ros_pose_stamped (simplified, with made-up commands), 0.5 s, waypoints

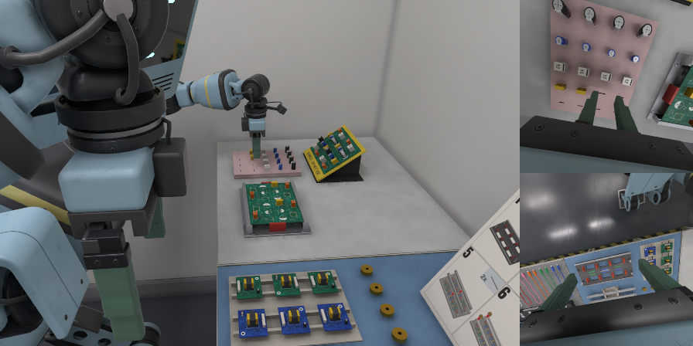R 317 -385 347, 0 0 -100, 0 100 0, 110. L 490 458 65, 1 -1 -100, 0 -100 1, 29. Base. Camera 392 -643 570, 9 88 -47, 100 -10 1
right_pose: {position: {x: 0.3172, y: -0.3847, z: 0.3471}, orientation: {x: 0.000, y: 1.000, z: 0.000, w: 0.001}}
right_gripper: {position: 0.1100}
left_pose: {position: {x: 0.4897, y: 0.4584, z: 0.0652}, orientation: {x: 1.000, y: -0.002, z: 0.004, w: 0.004}}
left_gripper: {position: 0.0295}
base: {forward: 0.0000, left: 0.0000, turn_left: 0.000}

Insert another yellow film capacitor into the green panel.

right_pose: {position: {x: 0.3173, y: -0.3847, z: 0.3470}, orientation: {x: 0.000, y: 1.000, z: 0.000, w: 0.001}}
left_pose: {position: {x: 0.4777, y: 0.5079, z: 0.0495}, orientation: {x: 1.000, y: -0.002, z: 0.004, w: 0.002}}
base: {forward: -0.0001, left: 0.0000, turn_left: 0.000}
